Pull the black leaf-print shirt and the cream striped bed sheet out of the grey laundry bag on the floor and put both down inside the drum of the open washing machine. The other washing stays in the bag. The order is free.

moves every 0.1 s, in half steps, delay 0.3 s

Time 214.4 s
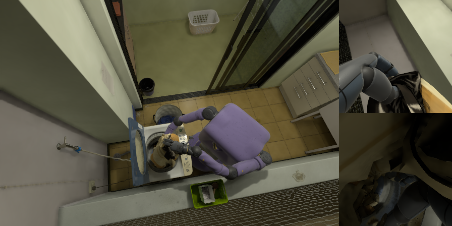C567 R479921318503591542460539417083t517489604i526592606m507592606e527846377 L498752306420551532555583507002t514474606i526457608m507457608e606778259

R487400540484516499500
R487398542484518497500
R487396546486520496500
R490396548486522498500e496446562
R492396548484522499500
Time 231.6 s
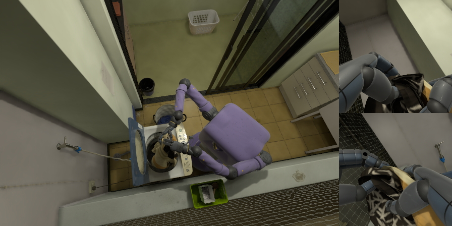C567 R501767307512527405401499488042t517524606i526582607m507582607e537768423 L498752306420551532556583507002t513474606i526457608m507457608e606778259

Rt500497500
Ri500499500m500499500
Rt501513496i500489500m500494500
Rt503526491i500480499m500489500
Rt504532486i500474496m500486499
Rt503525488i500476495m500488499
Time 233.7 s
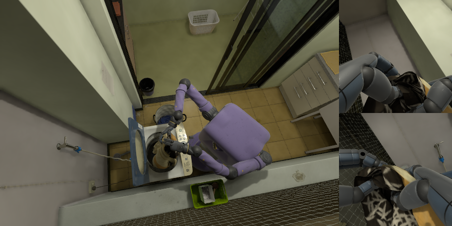C567 R500767307511528405401500488006t519546599i526568606m507568606e537767423 L499752306420551532556583507002t513474606i526456609m507456609e607778259

hold
R502494498
R496492498
R488490496
R482488497498500502500m500489498
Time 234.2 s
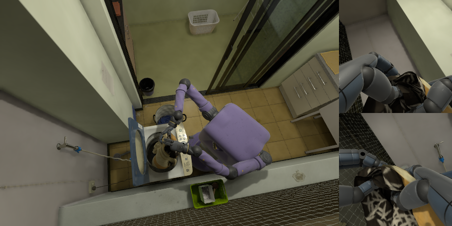C567 R500767307511528405401500488006t519546599i526568606m507568606e537767423 L499752306420551532556583507002t513474606i526456609m507456609e607778259

R484488499t502516491
R490490498t502518490i500479493m500490498
R494490500t503519489
Rt503521488i500480493m500491498
Rm500491497
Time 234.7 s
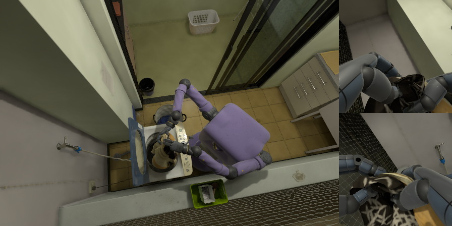C567 R496766306511527404401499488006t518544601i526565606m507565606e537766421 L498752306420551531555583508002t513474606i526457608m507457608e606778260

hold
Rt504523487
hold
Ri500480492m500490497
hold
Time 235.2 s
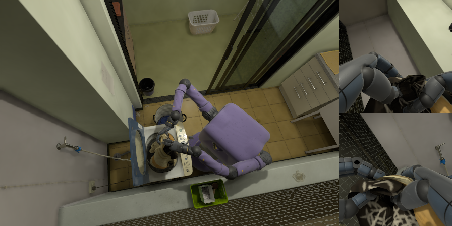C567 R495765306511527404401498488005t517543602i526563606m507563606e537765421 L498752306420551531555583507002t513474606i526457608m507457608e606778260

hold
hold
Rt504523486
hold
hold
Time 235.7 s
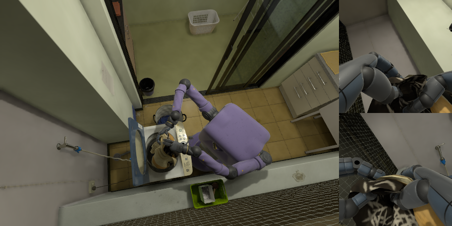C567 R495765306511527404401498488005t517543602i526563606m507564606e537765421 L498752306420550531555583508002t513474606i526457608m507457608e606778260

hold
hold
hold
hold
hold
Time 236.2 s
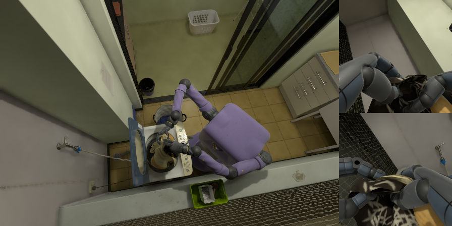C567 R495765306511527404401498488005t517543602i526563606m507564606e537765421 L498752306420550531555583508002t513474606i526457608m507457608e606778260

hold
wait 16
L506498500500500500500
hold
hold
R502494500
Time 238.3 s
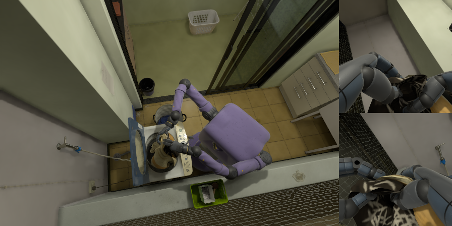C567 R495765306511527404401498488005t517543602i526563606m507564606e537765421 L498752306420550531555583508002t513474606i526457608m507457608e606778260

hold
L508496502t506472489i500516488m500508494
Lt504492497i500496496m500490499
Lt504509500i500482499m500482500
Lt503514500i500480498m500480498
Lt502517501i500480498m500484499
Ri500479492 Lt500509500i500491499
